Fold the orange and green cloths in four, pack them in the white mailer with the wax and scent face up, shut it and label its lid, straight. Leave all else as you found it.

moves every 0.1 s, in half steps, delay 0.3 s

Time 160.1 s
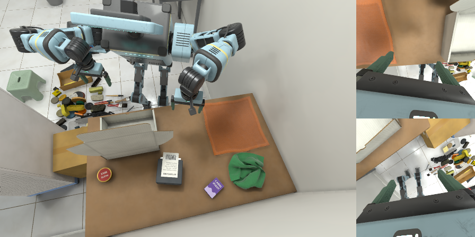C565 R406680385500600500401500512110e336641412 L516672344500600500401500512110e563624405

hold
R500496500e499506496 L500496500
R500488500e501514486 L500486500e497484504
R502476500e503514482 L500476502e495472507
R502466502e505504483 L500464502e495462507
R500456502e507494485 L500454500498500500500e495454507
R500448500e509486487 L500446500e492448509
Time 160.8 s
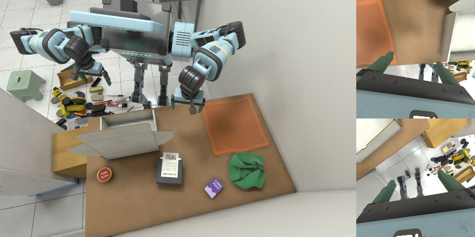C565 R406677385500600500401500512110e336643410 L516669344500600500401500512110e562620406

R500448500e510482490 L500448500e491452506
R500454500e509478494 L500454500e493456505
R500458500e507476495 L500458500e495458505
R500462500498500500500e505476497 L500462500e495458505
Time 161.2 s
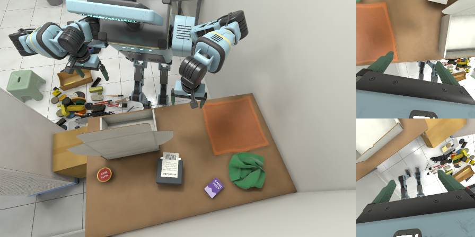C565 R406666385500600499401500512110e338641407 L516658345500600499401500512110e560610408

R500460500e506474499 L500460500e495458505
R500460500e506472499 L500460500e497458506
R500458500e506470499 L500456500e497456506
R500458502e506468499 L500456500e495454507
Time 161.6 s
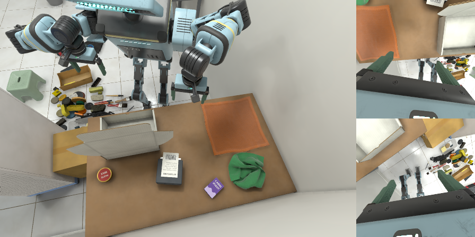C565 R406656385500600498401501512110e339635406 L516648345500600499401500512110e559601409

R500456502e508466502 L500456500e495454507
R500454500e508464502 L500454502498500500500e495452507
R500456500e507462505 L500456502e494452509
R502462500e505462507 L502460500e495454507
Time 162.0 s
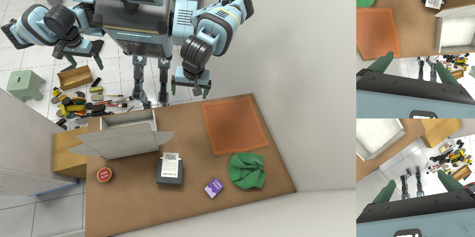C565 R406648385500600498401501512110e341628407 L516639345500600499401500512110e558591410

R500462500e504460509 L502460500e493454505
R500458500e504458511 L500458500e491452506
R500462500e506460513 L498464500e489454504
R500472500e503462515 L500472498502500500500e489456502
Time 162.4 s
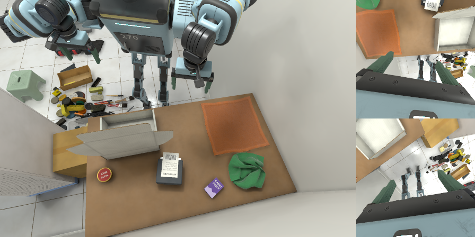C565 R406637385500600498401501512110e342620408 L516628345500600498401500512110e556581411

R500484498502500500500e501472515 L501484496e490466500
R499498496 L501500496502500500500e493484497
R498506498 L500510498
hold
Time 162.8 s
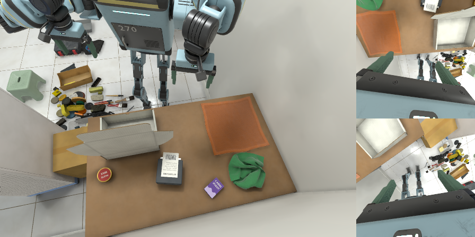C565 R406632385500600499401500512110e343612411 L516623345500600499401500512110e554571412

L500494500
hold
hold
B502497505
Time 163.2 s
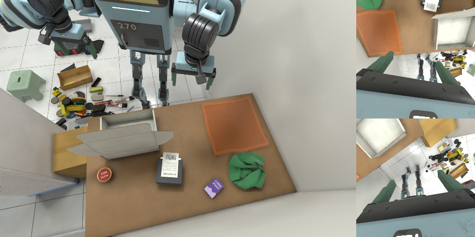C565 R406633385500600500401500512110e342612412 L516625344500600500401500512110e554572411

B506490516
B511482530
B516475541
B518472547
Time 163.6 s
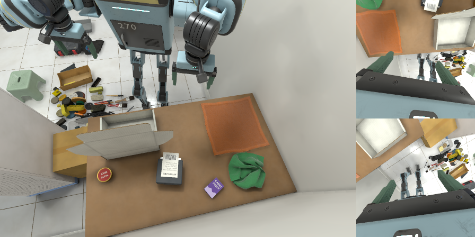C565 R407632383500600499401500510110e342612409 L517624345500600499401500511110e553571413

B518472548
B517474544
R504498501 B513480535
B508488522
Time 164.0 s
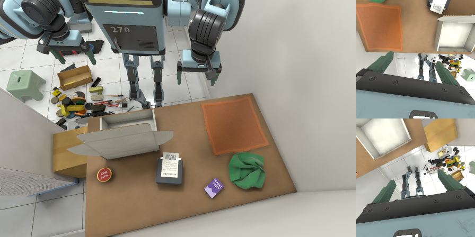C565 R407633371500600500400500497110e341612388 L522624348500600500400500497110e549571420

hold
hold
hold
hold
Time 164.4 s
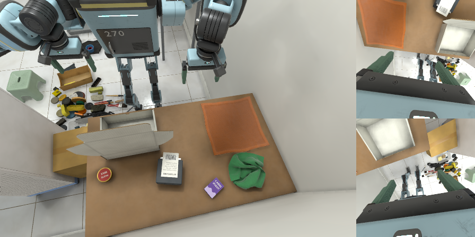C565 R409633364500600500401500490110e341612376 L525624349500600500401500490110e547571424

hold
hold
hold
hold
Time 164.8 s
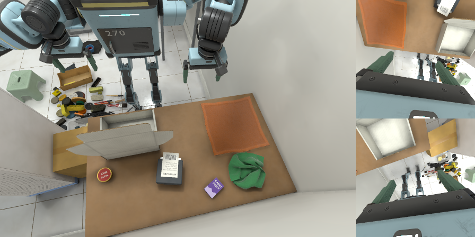C565 R409633365500600500401500490110e341612377 L525624350500600499400500490110e547571424

L500500500
L500502500500498500500
L504506499500496502500
R500500500 L510512500497492506500
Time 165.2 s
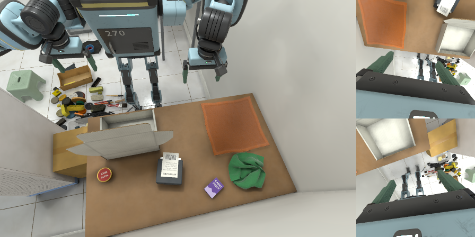C565 R409632365500600499401500490110e341612377 L525624350500600499400500490110e547571424

L514518501497488507500
L516524499496484509500
L519530498495480513500
L520536500495476515500
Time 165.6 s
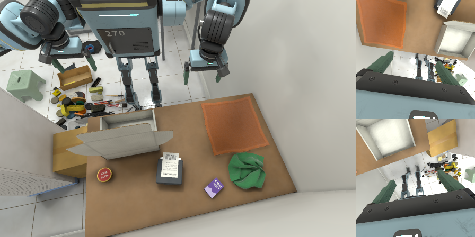C565 R409633365500600499401500490110e341612377 L527627350496600497402495483110e550573425

L524540503495472517500
L526544503494470521500
L524550503493466523500
L524556505493462525500e551548532
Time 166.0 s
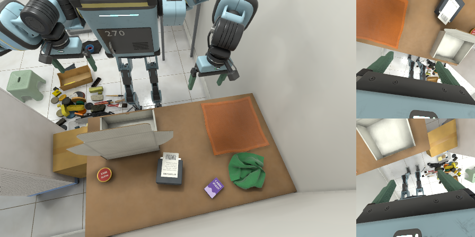C565 R409633365500600499401500490110e341612377 L531634349487599493407485468110e556577428

L523560507494458529500
L520562510495456534500
L516560511497452536500
L511562514499450536500
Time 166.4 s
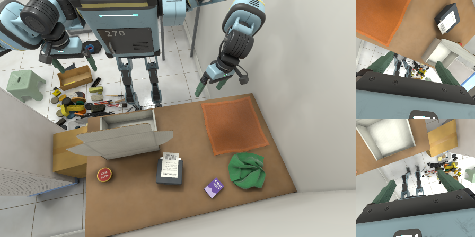C565 R409633365500600500401500490110e341612377 L537648350469593481427464442110e567587435

L508556514500446543500
L504532503500436553500
L503510494504426564500
L506500491506422573500
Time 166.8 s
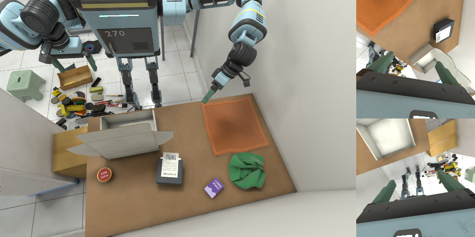C565 R409633365500600499401500490110e341612377 L539659353454583467462449423110e576599446

L508498489509424579500
L512498490512426584500
L518498491513430588500
L522500494515432592500
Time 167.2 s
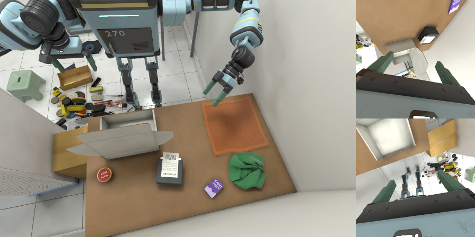C565 R409633365500600499401500490110e341612377 L541660351443553438545457422110e582614459

L525502497516436595500
L527506499515438599500
L526512501515444599500
L526520505515448601500
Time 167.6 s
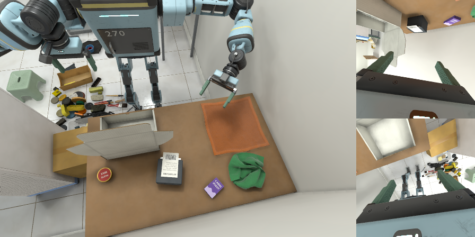C565 R409633365500600499401500490110e341612377 L545660349451527417587507451110e583632470

L523524507513454598500
L518530510512456596500e470582531
L514534511510460594500e467576524
L508536512508464593500e463574521
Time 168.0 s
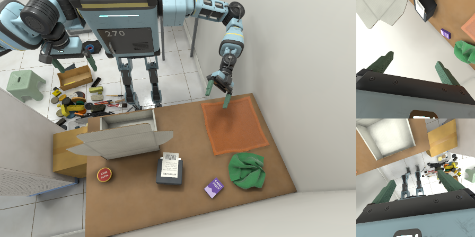C565 R409633365500600499401500490110e341612377 L551664350473509404567573488110e579650479

L502540513509466589500e462568517
L495540513508468583500e463560513
L491542515507472577500e464556509
L488540512506476573500e464552507
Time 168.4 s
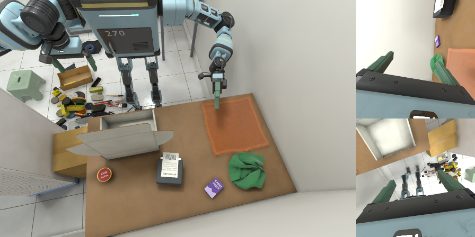C565 R409632365500600499401500490110e341612377 L553673353499507400496600507110e571665483

L484538511505478566500e465546503
L480532510505480560500e467540504
L480530510504482552500e469534502
L480526508504486544500e473528501
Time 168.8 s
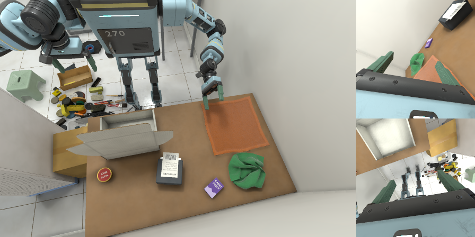C565 R409632365500600499401500490110e341612377 L550680355510513401450586506110e563677485

L482522507503488537500e478522500
L484518507504490529500e482518499
L487512506502492521500e486514499
L489508502501496515500e492508498
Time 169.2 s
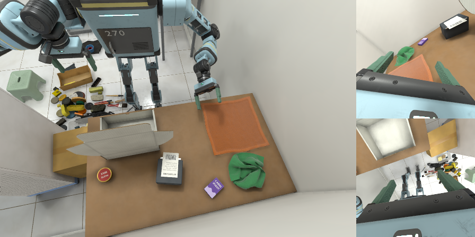C565 R409633365500600499401500490110e341612377 L546687358516521404421561501110e557683485

L496504501500498508500
hold
hold
hold
